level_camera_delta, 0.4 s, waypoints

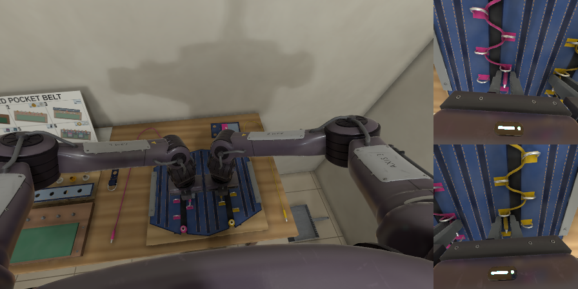R 16 722 277, 0 100 0, 99 0 12, 18. L -104 720 262, 0 100 0, 99 0 12, 18. Base. Camera 1591, 0 82 57, 100 0 0

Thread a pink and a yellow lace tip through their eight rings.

R500500500500500500482 L500500500500500500482 B500500500
